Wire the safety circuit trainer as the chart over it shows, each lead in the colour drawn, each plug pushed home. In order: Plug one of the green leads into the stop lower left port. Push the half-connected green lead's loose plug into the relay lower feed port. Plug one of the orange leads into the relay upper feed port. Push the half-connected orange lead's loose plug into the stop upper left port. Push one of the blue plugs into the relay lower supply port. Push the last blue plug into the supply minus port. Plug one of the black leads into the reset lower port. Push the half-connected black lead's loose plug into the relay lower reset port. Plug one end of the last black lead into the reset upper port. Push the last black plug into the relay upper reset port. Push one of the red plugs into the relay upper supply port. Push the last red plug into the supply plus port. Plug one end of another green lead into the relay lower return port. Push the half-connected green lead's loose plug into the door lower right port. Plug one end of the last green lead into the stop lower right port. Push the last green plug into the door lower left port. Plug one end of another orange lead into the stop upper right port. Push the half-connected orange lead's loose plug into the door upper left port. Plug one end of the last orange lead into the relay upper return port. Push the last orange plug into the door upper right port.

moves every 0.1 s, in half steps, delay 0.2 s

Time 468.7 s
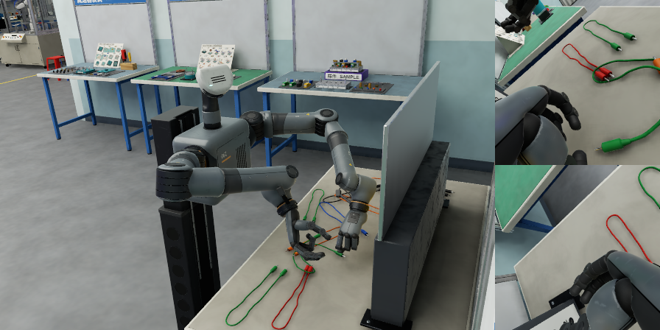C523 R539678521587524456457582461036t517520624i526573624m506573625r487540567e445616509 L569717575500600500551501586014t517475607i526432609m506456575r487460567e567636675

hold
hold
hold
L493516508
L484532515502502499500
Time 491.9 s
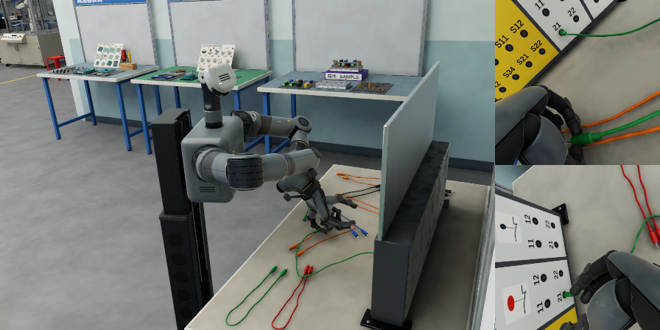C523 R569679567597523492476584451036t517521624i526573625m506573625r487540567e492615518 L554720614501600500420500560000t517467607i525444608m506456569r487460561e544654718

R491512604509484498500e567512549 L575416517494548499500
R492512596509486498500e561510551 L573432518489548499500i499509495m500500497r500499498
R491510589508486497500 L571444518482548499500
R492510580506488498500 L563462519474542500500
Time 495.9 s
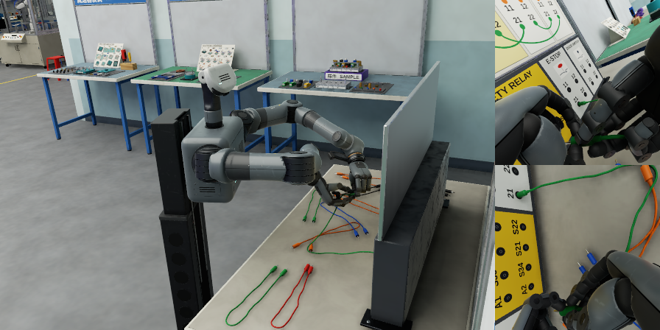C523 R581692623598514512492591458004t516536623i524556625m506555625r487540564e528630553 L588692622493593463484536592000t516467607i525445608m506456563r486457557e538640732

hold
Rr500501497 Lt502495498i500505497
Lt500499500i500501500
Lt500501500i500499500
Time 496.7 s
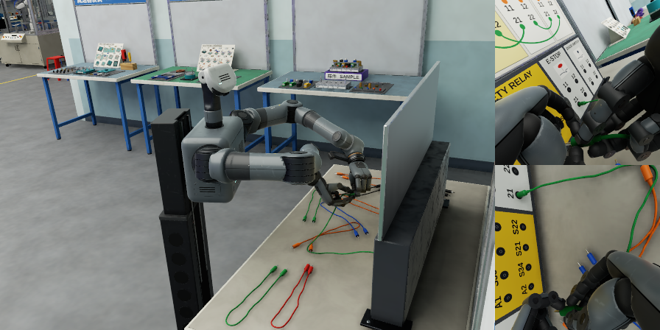C523 R581692623598514512492591458003t516536623i524556625m506555625r487542557e528630553 L588692622493593463484536592003t515469607i525443609m506456563r486457557e538640732

Rt503523491 Lt502509500m500500506r500501505
Lt502507500m500499507r500501505
Lt501500500i500497500m500500506r500501506
L502498499t500497500m500500505r500501505
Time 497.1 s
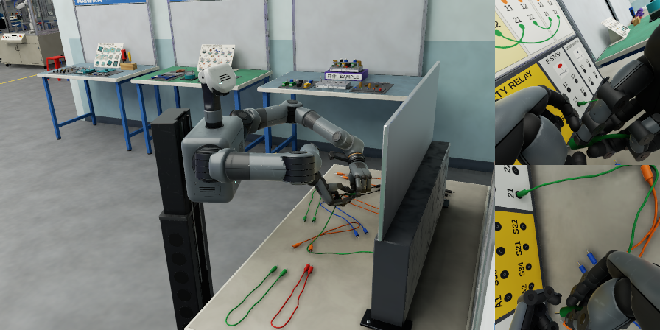C523 R581692623598514512492591458003t516536623i524556625m506555625r486542557e528630553 L587692622493593463484536592013t516476608i526435609m506456567r487458559e538640732

L503496500t500497500m500501504r500501504
L511488507m500500502
L521476517502500499500m500500501
R502502499498502501500 L523472538506500498500
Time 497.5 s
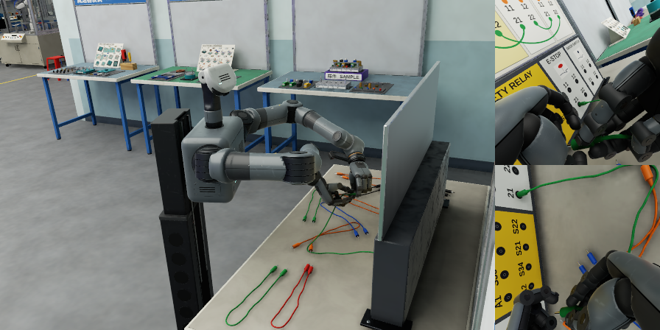C523 R581692623598514512492591458003t516536623i524556625m506555625r486542557e528630553 L588692622493593463484536592014t517476608i526432609m506456574r487460566e538640732

R505504493497504502500 L513474571513500497500
R514514479492512503500 L502478598519502498500
R529532454486522508500 L496480611522502498500e454458545
R542548434481532515500 L494482615522500498500
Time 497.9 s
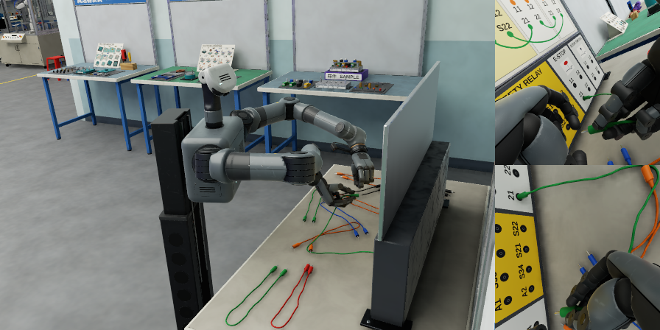C523 R582693621598515510490590457003t516536623i524556625m506555625r486542557e528630553 L592687633495595469485530594014t517475608i526432609m506456575r487460566e535637735

R550556422478538517500 L494484617523500497500
R552558418475540517500 L494484617523500497500
R553556419475540517500t504525490i499485494m500487493 L492484616523500497500
R548550431481534515500 L492484606522502498500
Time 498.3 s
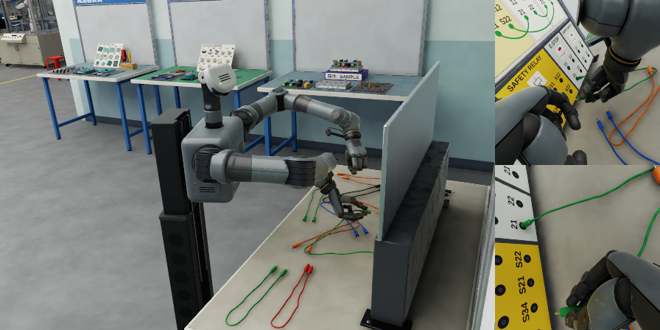C523 R590702608596524487473582450003t516536623i524556625m506555625r486542557e529635556 L591683655497598483485517598014t517475608i526432609m506456575r487460566e525629745

R535536451486524511500 L493488585517502499500
R522520470492514506500t504528488i499483493m500486492 L498492555512500498500
R510508487i499484493 L499498524
Rt503523491i499486494m500488494
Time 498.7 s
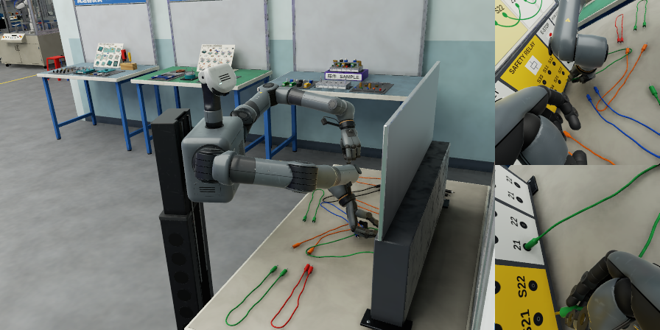C523 R600713592586530459451570448003t516536623i524556625m506555625r486542557e531643564 L590680679500600498486502599014t517475608i526432609m506456575r487460566e515623750

R500500500499500498500 L499500498501500502500
hold
R500498500500500500500
R500498500
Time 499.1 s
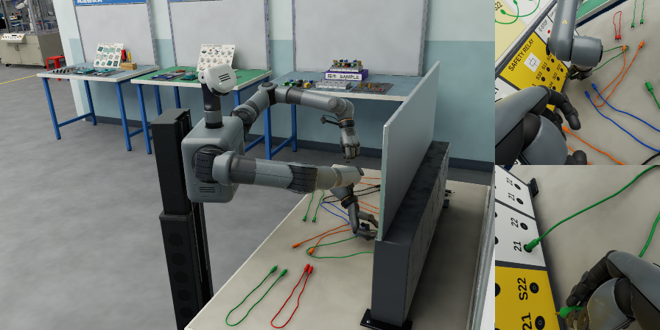C523 R600713591586530458450570448003t516536623i524556625m506555625r486542557e531644565 L590680680500600500486500599014t517475608i526432609m506456575r487460566e514623750

hold
hold
L502500499
hold
hold
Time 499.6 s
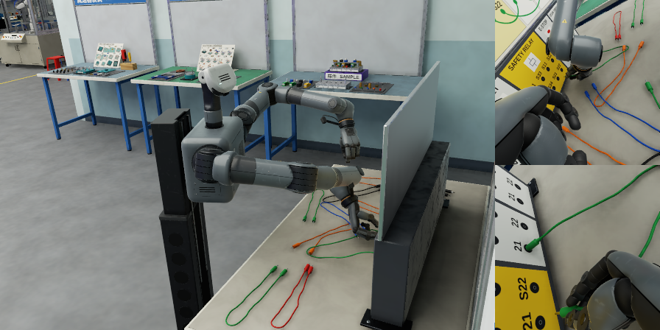C523 R600713591586530458450570448003t516536623i524556625m506555625r486542557e531644565 L590680680500600500486500599014t517475608i526432609m506456575r487460566e514623750

hold
R505498493499490498500
R513498487499482498500
R515498483499478498500
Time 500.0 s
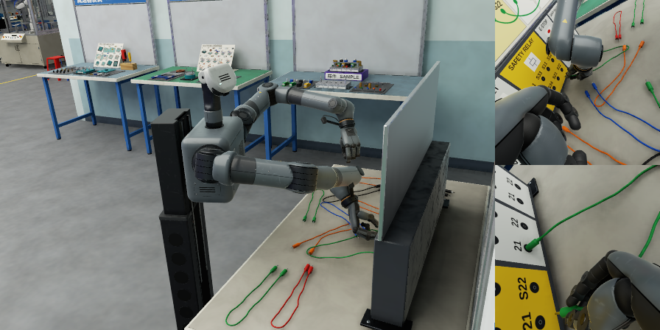C523 R601713591586530459451570448003t516536623i524556625m506555625r486542557e531644565 L590680680500600500486500599014t517475608i526432609m506456575r487460566e514623750

R513498484499478498500
R508498491499486498500
R503500498
hold
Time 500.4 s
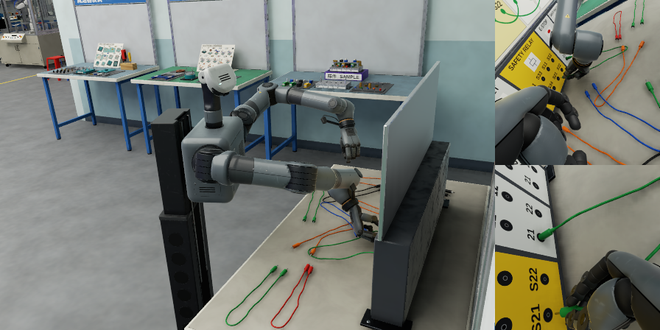C523 R604713588592528472460570440003t516536623i524556625m506555625r486542557e530641559 L590680680500600500486500599014t517475608i526432609m506456575r487460566e514623750

hold
hold
L499498498
hold
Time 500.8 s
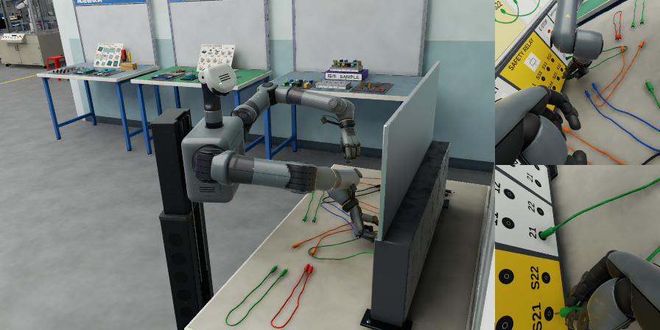C523 R604713589592528473461570440003t516536623i524556625m506555625r486542557e530641559 L590680680500600500486500599014t517475608i526432609m506456575r487460566e514623750

hold
hold
hold
hold
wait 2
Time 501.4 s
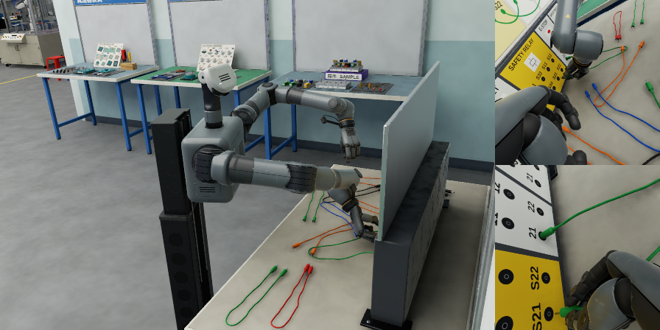C523 R604713589592528473461570440003t516536623i524556625m506555625r486542557e530641559 L590680680500600500486500599014t517475608i526432609m506456575r487460566e514623750

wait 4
R508500494
R516500488
R520500487
R520498487
R521498488
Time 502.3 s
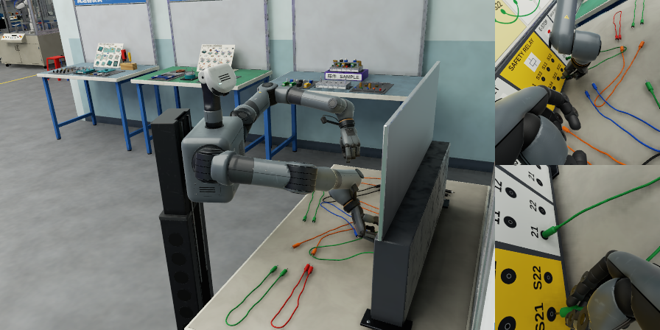C523 R606713587592528473461570440003t516536623i524556625m506555625r486542557e530641558 L590680680500600500486500599014t517475608i526432609m506456575r487460566e514623750

R524498486t504526489i499484494m500487493
R526500484t505529487i499483493m500485492
R526500482t506532485i498481492m500484491
R525500483
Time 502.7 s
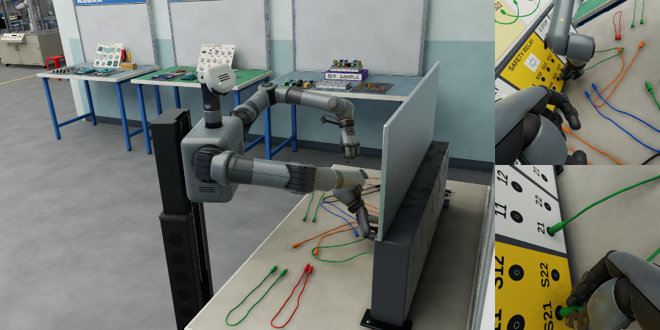C523 R609713586592529473460570440003t515536623i524555625m506555625r486542557e530641559 L589680681500600500486500599014t517475608i526432609m506456575r487460566e514623750

R519500485
hold
R519502485499502498500
hold
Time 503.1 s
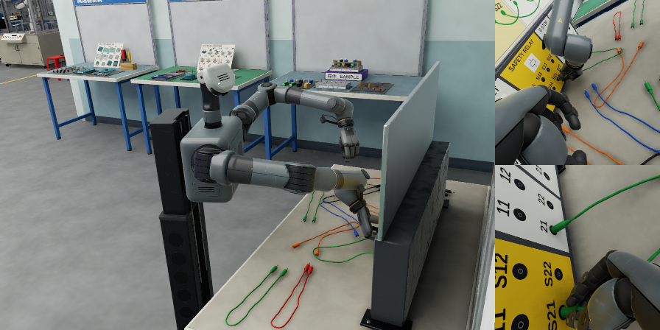C523 R610713585592529473460570440002t515536623i524555625m506555625r486542557e530642559 L589680681500600500486500599014t517475608i526432609m506456575r487460566e514623750

hold
R516502488t506531486
R513502490t504521491i499491496m500492495r500500502
R507500492t502501498i501506499m500507499r500498506
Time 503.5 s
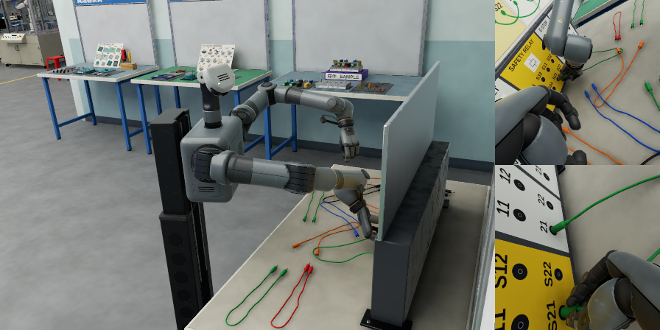C523 R610713585592529473460569440002t515536623i524555625m506554625r486542557e530642559 L589680681500600500486500599014t517475608i526432609m506456575r487460566e514623750

R500500497t502486500i502516499m500515500r500499506 L505502496
R491502502t502483501i501515500r500499506
R477500510t501483501i501514500m500514501r500499505 L500500500
R462496523t500493500i501506500m500507500
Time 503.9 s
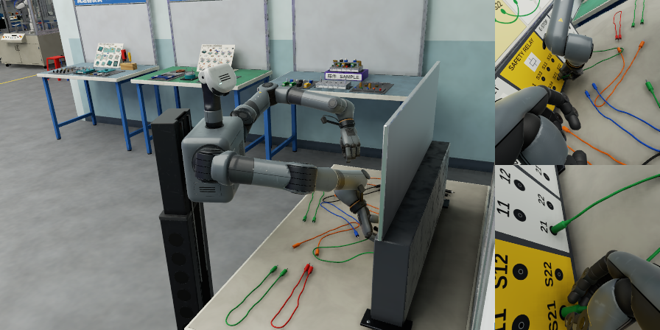C523 R610713585592528472460569440018t517530623i525565624m506564624r487541562e530641559 L590680680500600500486500599014t517475608i526432609m506456575r487460566e514623750

R450492530t500499500i500502500m500503500
R440480527
R437464517502500499500
R439454482504502499500t500501500e485456456 Le500500500
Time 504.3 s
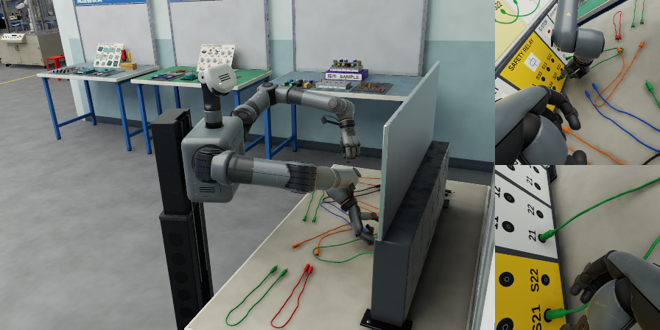C523 R601712589592528472460569440038t517519623i526574625m506573624r487540566e530640558 L590680680500600500486500599014t517475608i526432609m506456575r487460566e514623750

R445450444506502498500
R448454416506502495500
R450458405506504495500
R452458401506504498500
